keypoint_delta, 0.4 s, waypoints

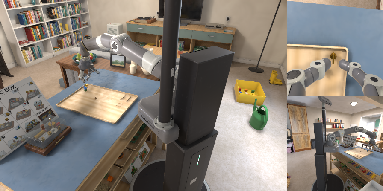R -461 686 1321, -17 98 7, 40 1 92, 15, tips 0 -21 176, 30 122 160, 0 18 178, -30 125 157. Base. Camera 1566, 0 54 84, 100 0 0

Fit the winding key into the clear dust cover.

R496502498502500504498500496t500500500i500503497m500498500r500499500 B500500500
